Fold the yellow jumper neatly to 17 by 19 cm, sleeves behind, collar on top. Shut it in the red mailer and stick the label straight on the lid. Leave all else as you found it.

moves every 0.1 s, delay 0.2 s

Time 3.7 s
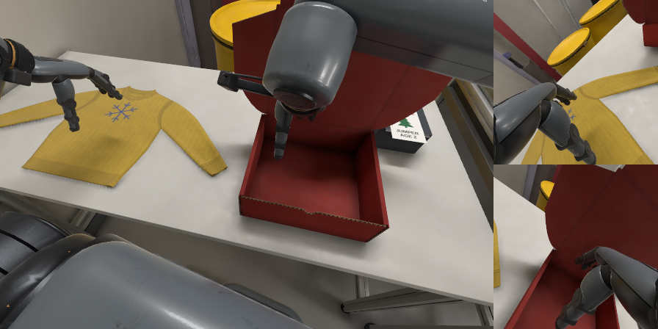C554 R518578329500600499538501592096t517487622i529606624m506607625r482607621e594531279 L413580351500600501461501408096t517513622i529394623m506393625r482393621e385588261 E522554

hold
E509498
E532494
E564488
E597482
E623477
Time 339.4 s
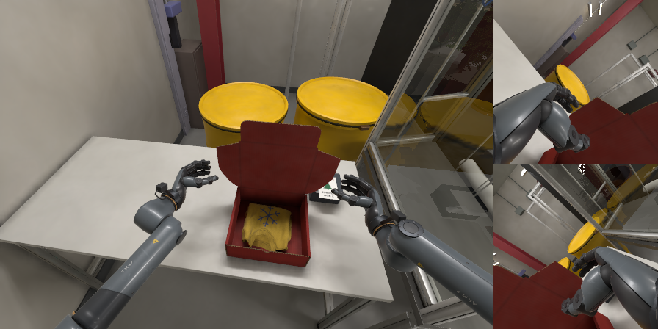C546 R571632356427510568569514571057t517510624i527584625m506584625r484584621e616590230 L468632373590509542543487411057t517490624i527417625m506417625r484416621e409618246 E507546

L503496501503504498500
L503496501503504498500
L503496502504504498500e488492509
L502496502504504498500e486490510
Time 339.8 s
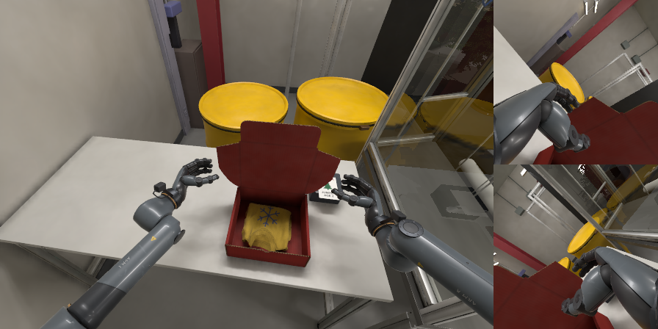C546 R571632356427510568569514571057t517510624i527584625m506584625r484584621e616590230 L469630373593505537537489408057t517490624i527417625m506417625r484416621e406616249 E507546

L503496502504503498500e485489512
L501497502503502498500e486488511
L500496502502501498500e486488511
L499498503501499499500e486487511
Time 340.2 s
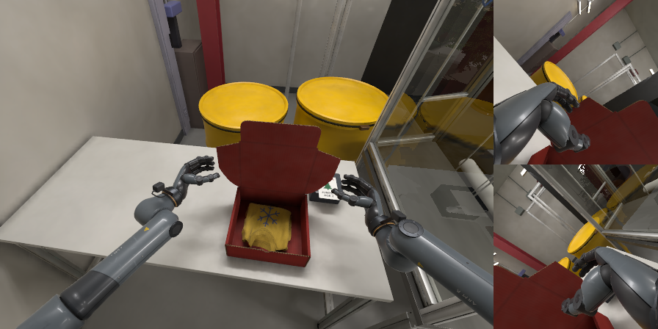C546 R571632356427510568569514571057t517510624i527584625m506584625r484584621e616590230 L470628374594499533533494406057t517490624i527417625m506417625r484416621e400612254 E507546

L499498503501498500500e487487511
L498498502501498500500e488487510
L497501502499498501500e489487509
L497502502499497501500e489487509
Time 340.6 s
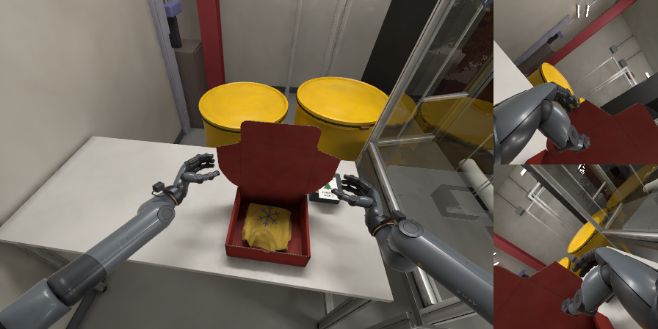C546 R571632356427510568569514571057t517510624i527584625m506584625r484584621e616590230 L469627375594497535535495406057t517490624i527417625m506417625r484416621e394606258 E507546

L497502501498497501500e490487509
L496503501498497502500e491488508
L497502501498497503500e492488507
L497503500497497502500e493490506
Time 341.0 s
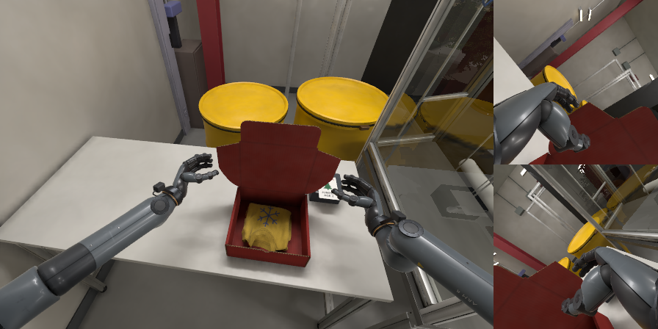C546 R571632356427510568569514571057t517510624i527584625m506584625r484584621e616590230 L468628376592499539539494408057t517490624i527417625m506417625r484416621e390601262 E507546

L498502500497497502500e494491505
L498502500498498502500
L498501500498499502500
Le497496502
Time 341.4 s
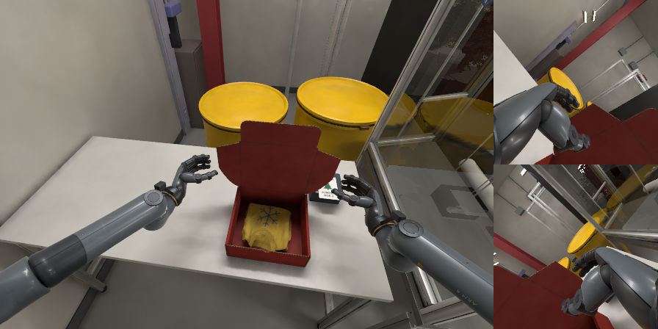C546 R571632356427510568569514571057t517510624i527584625m506584625r484584621e616590230 L466629377590504544544492411057t517490624i527417625m506417625r484416621e388597264 E507546

hold
hold
L500500500
R500500501t500501500i500499500 L500500501
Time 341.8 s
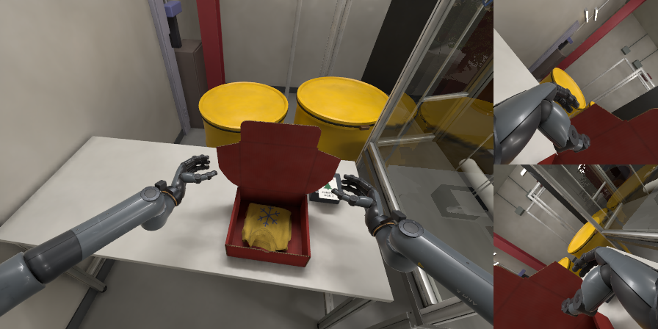C546 R571632356427510568569514571057t517510624i527584625m506584625r484584621e616590230 L466630377589506544545491411057t517490624i527417625m506417625r484416621e387596265 E507546

R501499504 L500500502
R501498505501500500500 L501500503501500500500
R501498506 L501500504
R501499505501500500500 L501499504t500499500r500501500
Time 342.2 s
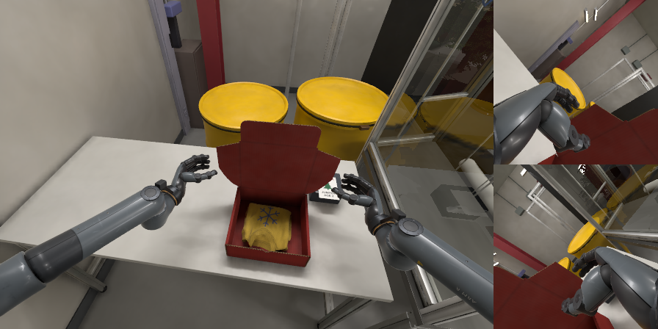C546 R571632357427510568569513572056t517510624i527583625m506584625r484584621e616590231 L466630377590506544545492411057t517490624i527417625m506417625r484416621e388597265 E507546

R501499505r500499500 L501499504
R501499505501500499500 L501499503501500501500
R501498506 L501500503
R501498506501500500500 L501500504501500500500
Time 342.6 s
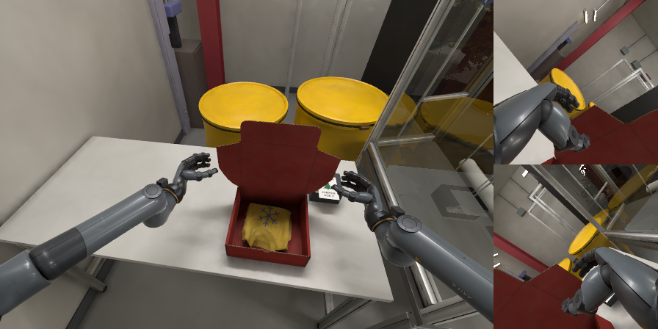C546 R572631360427509568569512572056t517510624i527583625m506584625r484583621e615592232 L466629379590506544544493411056t517490624i527417625m506417625r484417621e389597266 E507546

R501499505501500500500t500499500 L501500504t500499500i500501500
R501499505501500499500t500504500i500498500m500499500 L501499503501500500500m500501500
R500498505502500499500t500501500i500499500 L501499503
R500499505t500504500i500498500 L500499504
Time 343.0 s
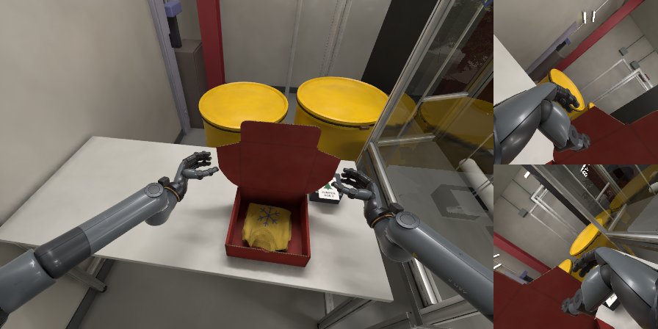C546 R572631362427509568569510572056t517511624i527583625m506584625r484583621e614593233 L467629381590505544544494411055t517489624i527417625m506417625r484417621e390599267 E507546

R501499505501501500500t500499500i500501500 L501499504501500501500
R501498506i500500499r500499500 L501500504r500501500
R501498506501500499500i500501500 L501500503501500500500
R501498506502500499500 L501500503
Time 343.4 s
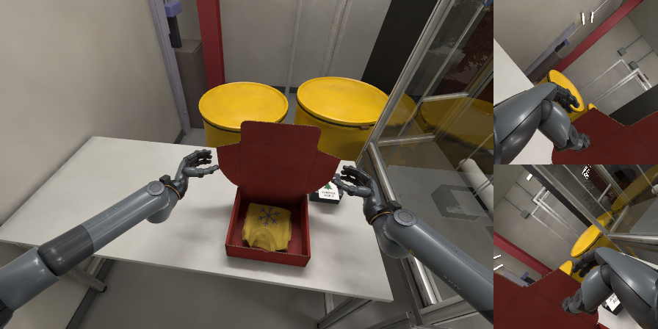C546 R572630365428508569569509572054t517512624i527582625m506583625r484583621e613594235 L467629382590506544544496410055t517489624i527418625m506417625r484417621e391599268 E507546

R501499505 L501500503501500500500
R501499505501500500500i500499500 L502499504
R501499505502500499500m500499500 L502499504501500501500m500501500
R500499505502500499500 L501499504
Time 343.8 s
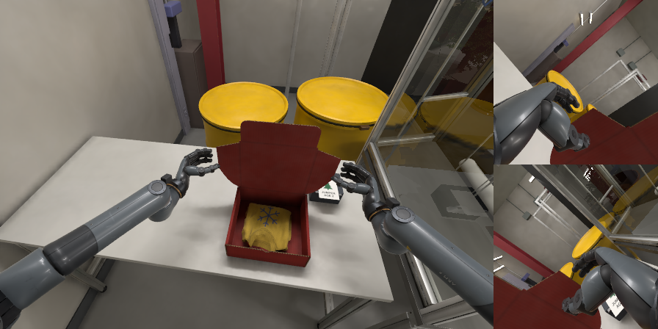C546 R573629367428507569569506572055t517512624i527583625m506583625r484582621e612596236 L468629384590505544544497410055t517489624i527418625m506417625r484418621e393601268 E507546

R500499505 L501500504501500500500
R501498506502500499500 L502499503502500500500
R501499506502500499500t500501500i500499500m500499500r500499500 L502499503t500499500i500501500r500501500
R500499505502500499500t500503500i500498500 L502500504502500501500
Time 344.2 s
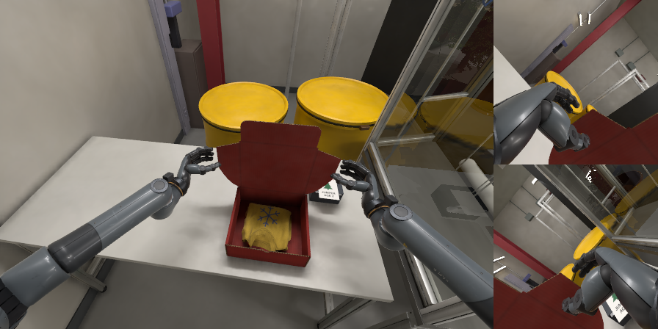C546 R573629369428506569569503572054t517511624i527582625m506582625r484582621e610599237 L469629386590505544544499410054t517489624i527418625m506418625r484418621e394602269 E507546

R500498506503500499500t500501500i500499500 L503500504
R500499505503500499500i500499500r500499500e485517498 L503500504502500500500t500498500i500501500m500501500r500501500
R499499504503500499500 L503499503502499500500t500499500
R499500502t500501500i500499500r500499500 L504500502r500502500
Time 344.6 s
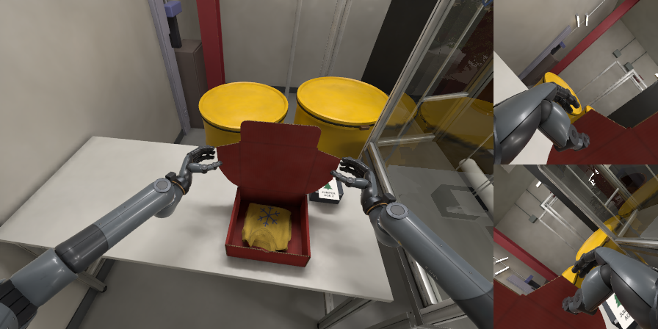C546 R573628372427505569569499573051t517513624i527581625m506581625r484582621e605604237 L470628387590504544544502410053t517488624i527419625m506418625r484418621e397605269 E507546

R497500502t500505500i500497500m500498500r500499500 L505499501501500501500t500495500i500503500m500502500r500501500
R495500502t500501500i500499500m500499500 L506500501t500499500i500501500m500501500
R495500502t500506499i500496500m500497500r500498500 L506500500t500494500i500503500m500502500r500501500
R495500501t500499500i500501500m500499500 L506500500t500501500i500501500m500501500
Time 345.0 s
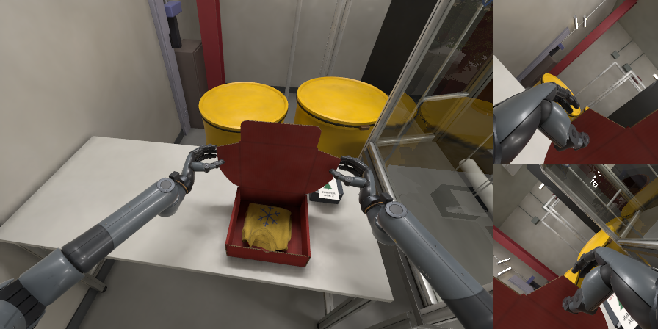C546 R572628373427504569569498573047t517516624i526579625m506580625r484581621e603606238 L472628388589504544544503410048t517485624i527421625m506420625r484420621e398606270 E507546

R494500501i500501500 L505500499
R494500501t500498500i500501500m500499500 L505500499t499502500m500501500r500501500
R494499501 L505499499
R494499501 L506500500
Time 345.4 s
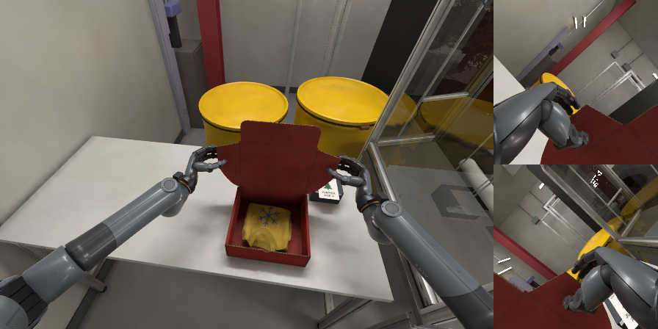C546 R569628374428504569569498573047t517515624i526579625m506579625r485579621e603606239 L474628388589504545544503410047t517485624i526422625m506421625r485421621e399605271 E507546

R495500501 L505500500
hold
R499500500
hold
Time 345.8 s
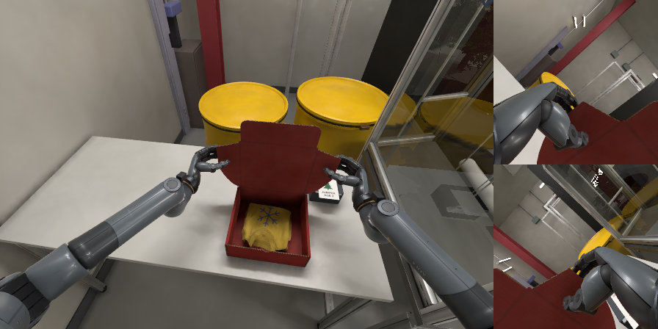C546 R567628374428504569569498573046t517515624i526579625m506578625r485579621e604605240 L476628388589504544544503410047t516485624i526422625m506422625r485421621e399605272 E507546

hold
Rr500497500 Lr500503500
R501500500501500499500t500505500i500498500m500499500 L501500500t501495500i500503500m500502500
Rt500503500i500497500m500496500r500497500 Lt500497500m500504500r500503500
Rt500504500i500495500m500495500r500496500 Lt500499500i500501500m500501500r500503500
Rt500503500i500498500m500498500 Lt500495499i500503499m500502499
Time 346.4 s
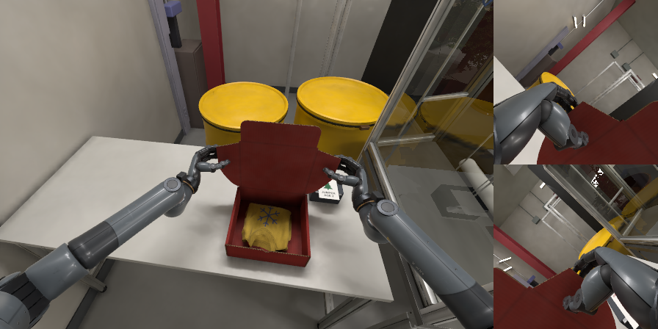C546 R568628374428504569569497573044t517517624i526578625m506578625r485577621e603606239 L476628388589504544544503410044t517483624i526423625m506423625r485423621e399605272 E507546

Rt500499500m500499500r500499500 Lt500498500i500503500m500502500
Rt500501500i500499500m500499500r500499500 Lt500497500i500502500m500502500
Rt500505499i500496499m500497499 Lt500501500i500499500m500500501
Rt500503500i500497500m500497500r500497500 Li500501500m500501500r500503500
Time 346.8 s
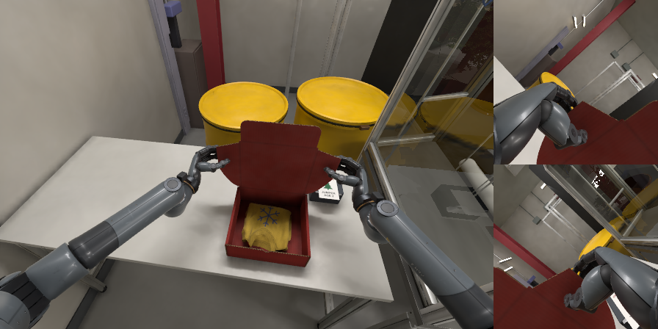C546 R568628374428504569569497573039t517519624i526575625m506574625r485574621e603606240 L476628388589504544544503410037t517480623i526426625m506426624r485426621e399605272 E507546

Rt500502500m500499500 Lt500497500i500503500
Rt500499500i500501500r500499500 Lt500497500i500503500m500504499
Rt500501500i500499500m500499500r500499500 Lt500498500i500501500m500501500
Rt500505500i500497500m500498500 Lt500501500
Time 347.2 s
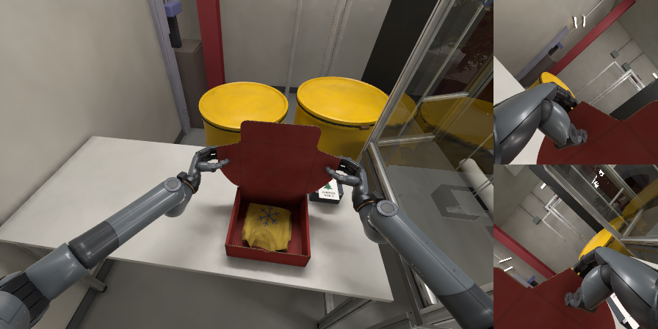C546 R568628374428504569569497573033t517522623i526572625m506572624r485571621e603606240 L476628388589504544544503410034t517478623i526428625m506427624r485429621e399605272 E507546

Rt500499500i500501500m500501500 Lt500499500i500501500
Rt500503500i500498500m500499500r500497500 Lt500495500i500503500m500501500r500503500
Rt500501500i500498500m500498500r500498500 Lt500498500m500503500
Rt500504500m500498500 Lt500499500i500501500m500501500
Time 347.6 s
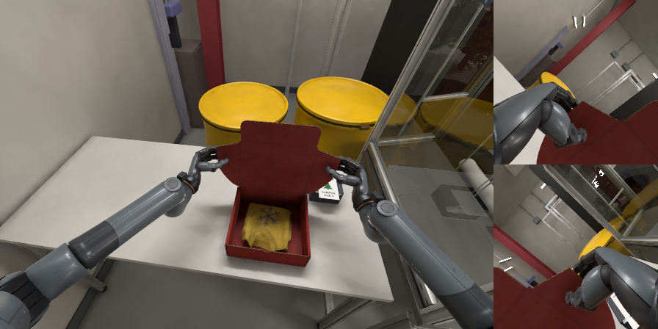C546 R567628374428504569569497573031t517523623i526571624m506571624r485570621e603606240 L476628388589504544544503410032t517477623i526429625m506427625r485429621e399605272 E507546

Rt500507499i500496500m500498500
Rt500499500i500501500m500501500 Lt500499500i500501500m500501500
Rt500498500i500499500m500499500 Lt500495499i500503499
Ri500501500 Lt501491498i500505499m500503499
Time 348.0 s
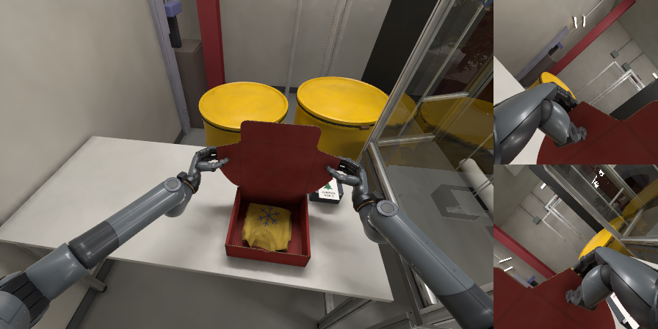C546 R568628374428504569569497573023t517529623i525568625m506569624r485569621e603606240 L476628388589504544544503410030t517476623i526430625m506429625r486432621e399605272 E507546

Lt500501500i500499500m500501500
Rt500502500i500497500m500497500r500497500 Lt500503501i500499501m500501500r500503500
Rt500503500i500498500m500499500 Lt500501500
Rt500499500i500499500r500499500 Lt500499500i500502500m500503500
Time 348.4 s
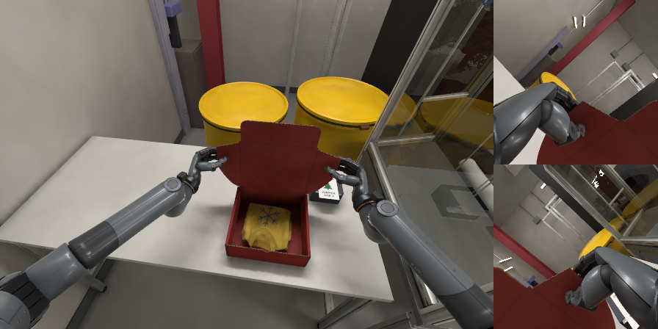C546 R568628374428504569569497573026t517526623i525568625m506568624r486568621e603606240 L476628388589504544544503410025t517473623i525432624m506431624r486432621e399605272 E507546

Rt500501500i500499500m500499500r500499500 Li500501500m500501500
Rt500504499i500497499 Lt500502501
Rt500501500i500499500 Lt500501501
Rt500502500i500499500 Lt500497500i500503500m500501500
Rt500498501i500502501 Lt499500500i500501500m500499500
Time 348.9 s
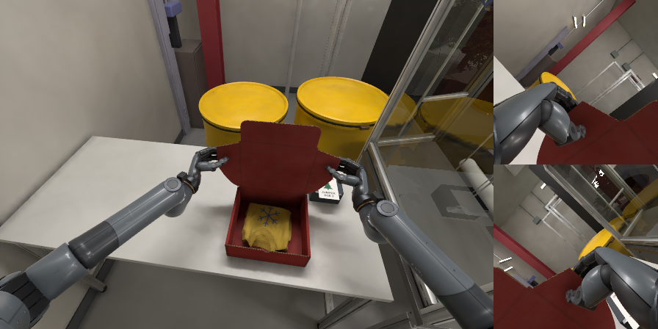C546 R568628374428504569569497573020t517529623i525565624m506566624r486566621e603606240 L476628388589504544544503410024t517473624i525433625m506432624r486435621e399605272 E507546

Rt500501500i500499500r500497500 Lt500496499i500502499m500501500r500502500
Rt500499500i500500501r500499500 Lt500498500i500503500m500503500
Rt500501500i500499500r500498500 Li500501500m500501500
Rt500505499i500497499m500499500 Lt500496499i500503500m500501500
Rt500502500i500498499m500497500 Lt500500501i500501500m500502500
Rt500502500i500497500m500499500 Lt500499500m500501500
Rt500498500i500501500 Lt500502500i500499500
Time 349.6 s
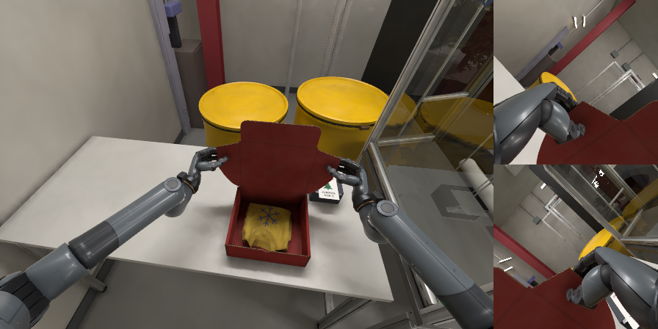C546 R568628374428504569569497573016t517531623i525563624m506564624r486564621e603606240 L476628388589504544544503410016t517469623i525437624m506435624r486436621e399605272 E507546

Rt500501500i500501500m500499500 Lt500501500m500501500
Rt500499500i500500501m500499500r500499500 Lt500498500i500503500m500504500r500503500
Rt500499500i500501500m500501500r500497500 Lt500498500i500501500m500501500
Rt500503500i500498500m500499500 Lt500501500i500499500r500501500
Rt501508498i500495498m500498499 Lt500501500i500499500m500501500r500501500
Rt501510498i500494499m500496499 Lt500496499i500503500
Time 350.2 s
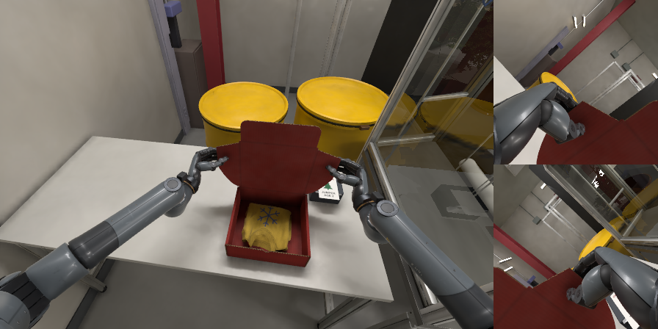C546 R568628374428504569569497573017t517530623i525563625m506564624r486562621e603606240 L476628388589504544544503410014t517468623i525438624m506437624r486439621e399605272 E507546

Rt500498500i500501500m500500501 Lt501491498i500506499m500503499
Rt499496501i500503501m500501501r500498500 Lt501490497i500506498m500503499
Rt500499500i500501500m500501500r500497500 Lr500505500
Rt500506499i500496499m500498499r500501500 Lt500496499
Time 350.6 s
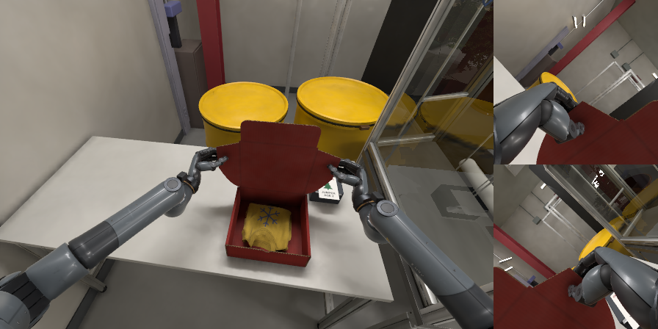C546 R567628374428504569569497573009t517535622i525560624m506562624r486561621e603606240 L476628388589504544544503410007t517464622i525441624m506439624r486439621e399605272 E507546

Rt501508498 Li500502500
Ri500496499r500502500 Lr500503499
Rt501505499m500498500r500496500 Li500503500m500501500r500503499
Ri500497499 Lt500496499
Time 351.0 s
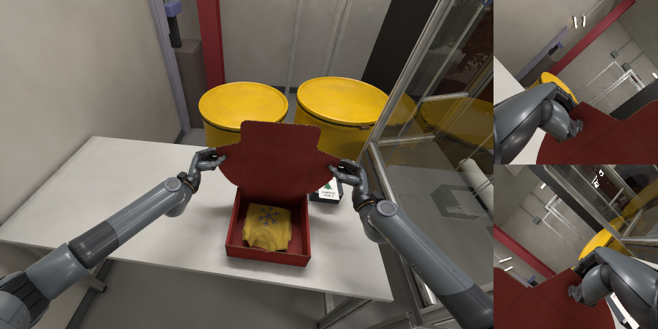C546 R567628374428504569569497573005t517538622i525559624m506561624r486561621e603606240 L476628388589504544544503410003t517461622i525442624m506441623r486442622e399605272 E507546

Rt500504499 Li500503499
Rt500504499i500496499r500497499 Lm500501500
Rt500505499m500499500 Li500503499
R500500500500501500500 L500500499t501495499
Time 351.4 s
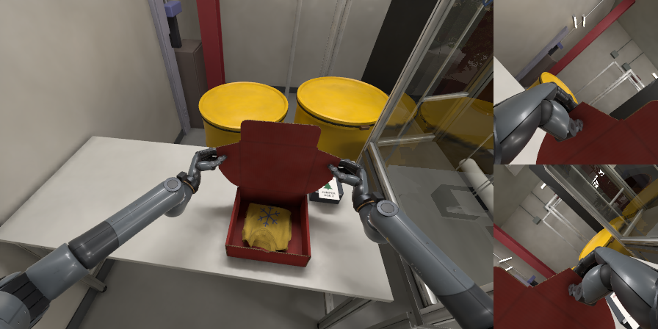C546 R568628374427504569569497573003t517539622i525558623m506559624r486558622e603606240 L476628388590504544544503410002t517461622i524443624m506442624r487443622e399605272 E507546

R499500498 L500500498500499500500m500501500
R499500496500502499500t501506498i500496499m500499499 L500500496500498500500r500503499
R498500495500503500500 L500500494499497500500i500504499
R498500495499503500500 L500500493499497500500m500502500
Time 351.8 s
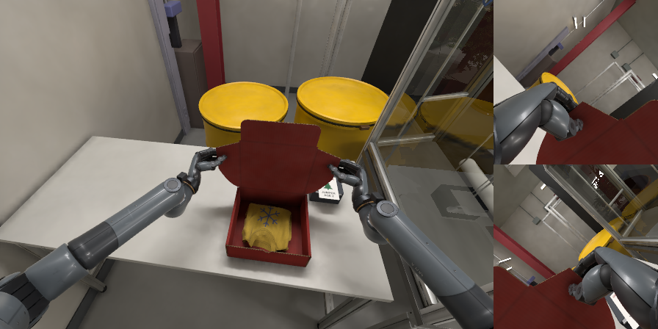C546 R567628373429505570570496572002t517539622i524558624m506559624r486558621e604605239 L476628387589504546546503411002t518460622i524443624m506442624r487443622e399605272 E507546

R498500494499503500500m500499500 L501500494500497500500
R498500494500503500500 L501500494500497500500t500495498
R497500494500503500500 L501500494499497500500t500494498i500504499
R496499494499503500500 L502500493499497500500
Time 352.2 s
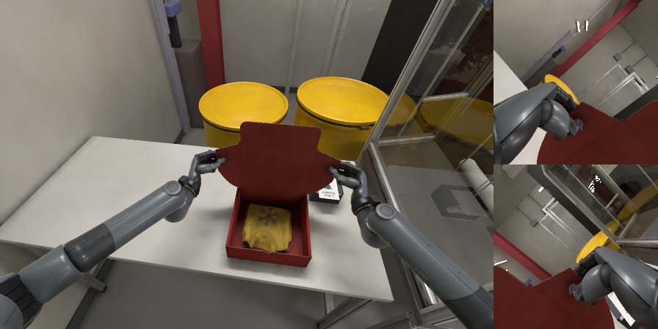C546 R567628371432505573573497568002t517539622i524557624m506558624r486558622e605604238 L476628385587505550550503413001t517461622i524443624m506443624r486442622e397604271 E507546

R496500495499503500500 L503500493499498500500
R495500495499503500500 L503500493499498500500t501495499r500504498
R495500495499503500500 L503500494499497500500t501496499
R494500495499502500500t500504499 L504500494499497500500t501497499i500503499m500502499
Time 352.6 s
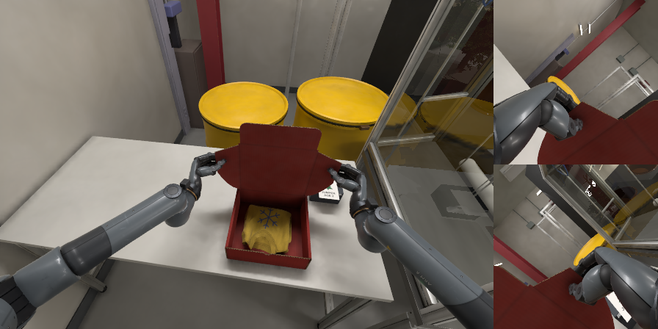C546 R566628369435506576576497565001t517540622i524558624m506558624r486559622e607603237 L476628382585505553553502415000t517460622i524443624m506443624r486442622e395603270 E507546

R494500495500502500500 L505500493499497500500t501498499r500504498
R493500495500503501500 L505500493499498500500
R492500495499503501500 L506500493499498500500t500498500
R492500495499503501500 L505500494499497500500t500496499i500504499r500504499
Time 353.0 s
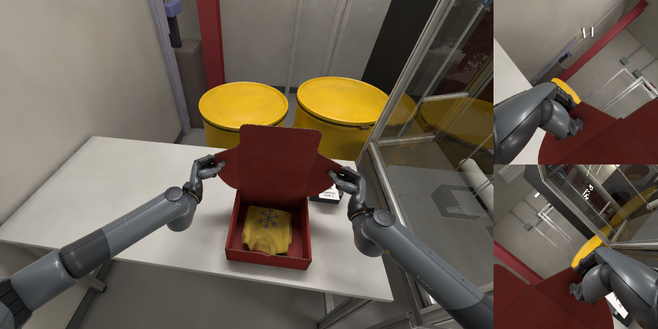C546 R565628367439506579579497561001t517541621i524558624m506559624r486559622e607603235 L477628380582506557557502418000t518460622i524443624m506442624r486441622e395603269 E507546

R492500496499502500500 L506500494499497500500r500503499
R491500496499502501500 L507500494499497499500
R491500496499503501500t501502500i500495499m500498499r500495498 L508499494499498499500t501497500r500504498
R492500496499503501500 L508499494499498499500t501498500
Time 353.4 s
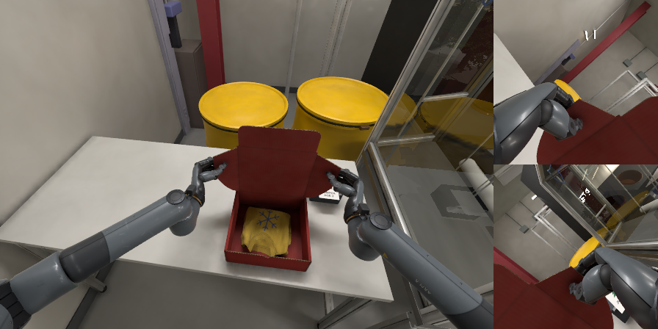C546 R563628365442507581581498558000t517542621i524558624m506559624r486560622e606603235 L478628378579507561561501421000t517459621i524443624m506442624r486440622e395603268 E507546

R492500497499502501500 L507499495499497500500i500503499
R492500498499502501500 L507499495499497500500t501499500r500503499
R493500498 L506499496t501500500i500502500m500502499r500502499
R494500499500501500500 Lt500501500i500501500
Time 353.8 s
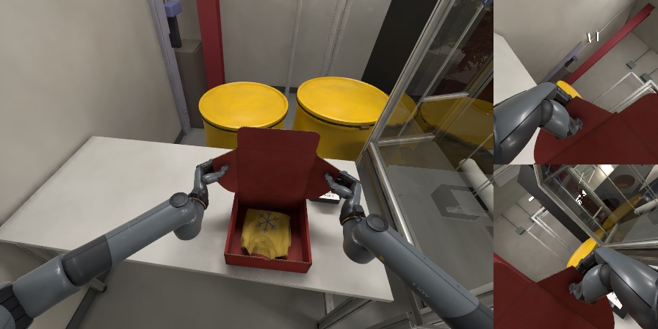C546 R561628363446508584584500555000t517541622i524557624m506559624r486559622e606604234 L479628376576508564564500423000t518460622i524443624m506442624r486441621e396604268 E507546

L504500499t500501500m500501499
Lt500501500i500501499r500501500
hold
Lt500497499i500502499
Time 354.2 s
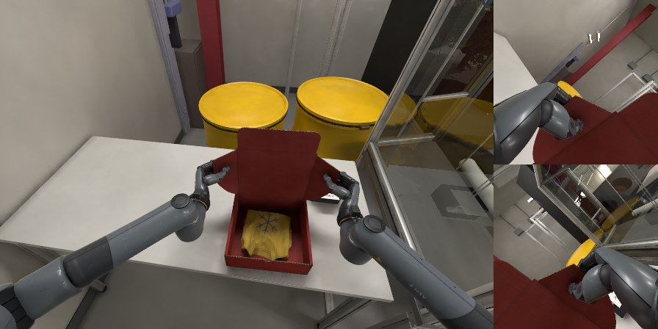C546 R560628363447508584584499554001t517541622i524557624m506559624r486559622e605604234 L480628375576508564564500424003t517462623i524443624m506443624r486441621e396605268 E507546

Lt501494498i500503499m500501500r500502499
Ri500496499m500498500r500497499
Rt500501500i500498500m500499500r500499499 Lt500498500i500501500r500501500
Rt500499500i500501500m500501500r500501500 Lt500501500i500499500m500500499r500499500
Rr500501500 Lt500502500i500498500m500499499r500498500
Rt500498500i500502500m500502500r500502500 Lt500503500i500498500m500498500r500498500
Rt500498500i500502500m500503500r500502500 Lt500503500i500498500m500497500r500497500
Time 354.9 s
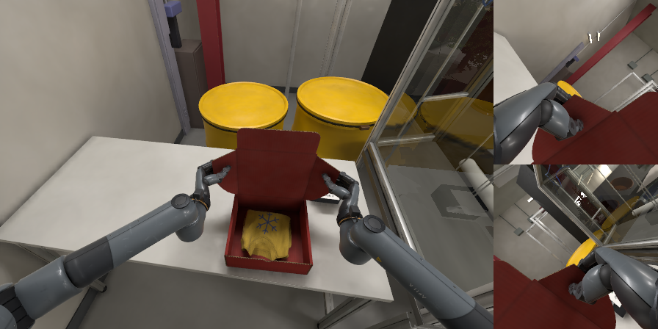C546 R560628363446508584584499554003t517540622i525559624m506560624r486561622e605604234 L480629375576508564564500423004t517462622i525441624m506442623r486440621e396605268 E507546

Rt500497500i500502500m500503500r500502500 Lt500503500i500498500m500497500
Rt500497500i500501499m500501500 Lm500498500
Lt500502500
L501499500
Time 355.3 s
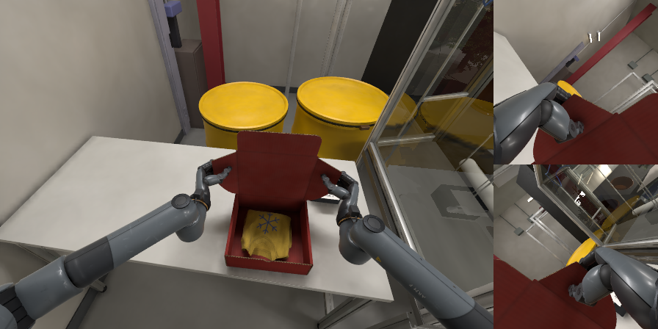C546 R560628363446508584584500554009t517536622i525562625m506562624r486563622e605604234 L480629375576508564564499423011t517466622i525438624m506439623r486437621e396605268 E507546

R500500500
R501500500500498500500t500501500i500499500 L499499500501501500500t501500500
R502500500501497500500 L498500500501502500500i500502499
R504500501501496500500 L495500500501502500500
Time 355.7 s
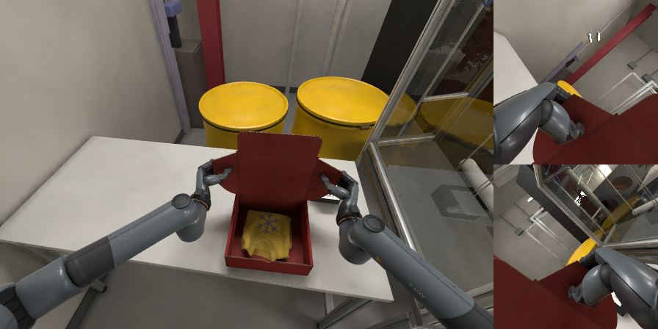C546 R560628363445508583584500555010t517535622i525563624m506562624r486563622e605604235 L480628375577507563564500423013t517467623i525438624m506439623r486437621e397605268 E507546

R505500501501496500500r500501500 L493500500501502500500m500499500r500499500
R507500501501496500500t501501500i500499500 L491500500501502500500t500499500
R507500501501496500500 L491500501501503500500i500500501
R506500501501495499500 L492500501501503500500i500499501
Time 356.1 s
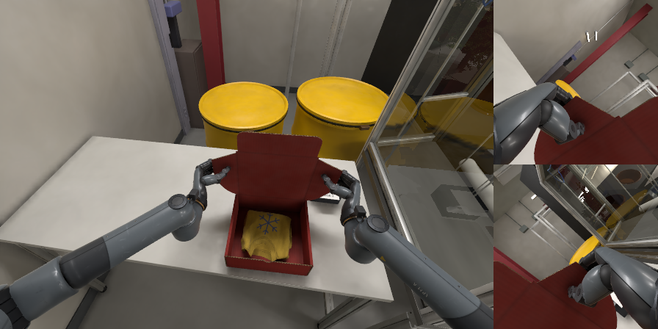C546 R562628364440506580580499560010t517535623i525562624m506562624r486564622e606603234 L478628375579507561561501421012t518467623i525439623m506438623r486436621e395604266 E507546

R505500501501495499500t500497501i500500501m500500501r500498499 L493500500501503500500t499502501i500498501m500499501r500502500
R504500501t500496501 L495500500501502500500t499501500
R502500500500498500500 L497500500501501500500t500495499i500502499m500501500
Lt501487496i499507498m500503499
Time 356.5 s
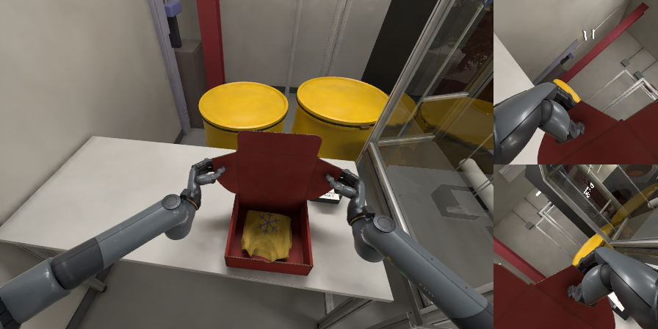C546 R564628364435506576576498565011t517534623i525562625m506562625r486563621e607602233 L475628375582506558558502418014t517468623i525438624m506437624r486437621e393602265 E507546

Lt501485496i499508498m500504499
Lt501490497m500503499
Rt499504500i500496500m500495500r500496500 Lt501488495i499508497m500504498r500505499
Rt500504499i500496499m500498499r500495500 Lt502488495i499509497
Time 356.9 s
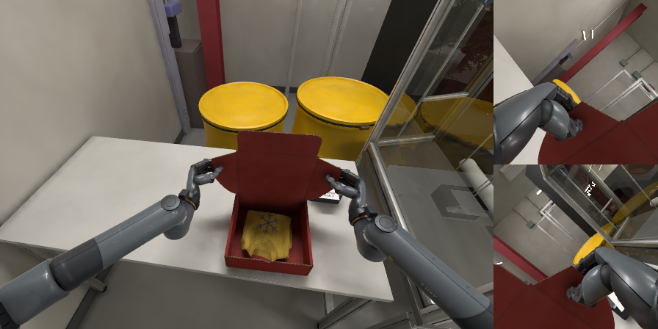C546 R564629364435506575575498566013t517532623i525562625m506562625r486562621e607602233 L475628375582505557557503418002t517459621i525442623m506440623r486438621e393603265 E507546

Rt501512496i499492497m500496498r501493500 Lt502487495i499510497m500505499
Rt502518493i499489495m500496497 Lt502487495m500504499r500504499
Rt502518493i499490496m500495498r500496498 Lt502486495m500504499
Rr500494498 Lt502485494i499510496
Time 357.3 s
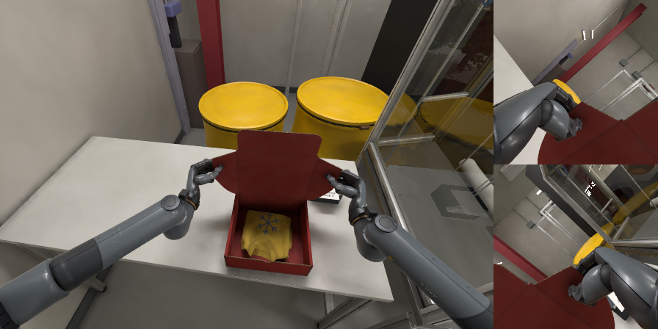C546 R564629364434506575575498566001t517539622i524556623m506558623r486558622e607602233 L475628375582505557557503418000t517459621i524443623m506442623r486440621e393603265 E507546

Lm500504499
Rt502516494i499491497r500495498 Lt502485494m500505499
R501500500m500496499r500495498
hold
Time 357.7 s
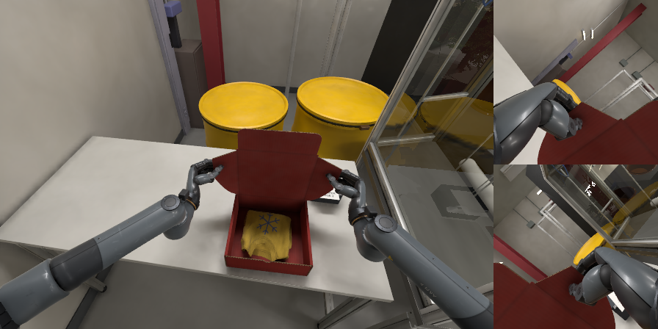C546 R564628364434506575575498566000t517540622i524555623m506556623r487557621e607602233 L475628375582505557557503418000t517458621i524443623m506442624r486440621e393603265 E507546

Rt502517493i499490496
R501500500500500500500m500496498
Ri499491497 Lt502484493i499511496m500505498r500503499
hold
hold
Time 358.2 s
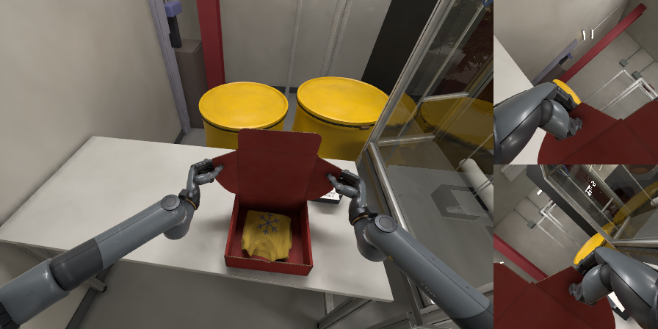C546 R564628364434506575575497566000t517539622i524555624m506556623r487557621e607602233 L475628375582505557557503418000t517458621i524443624m506443624r486441621e393603265 E507546

hold
L500500500500500500500
R500500499500502500500 L500500499500499501500
R500499497500504500500 L499501497499497501500
R500499495499506500500 L499501495499496501500
R499500495499506500500 L500501494499495501500
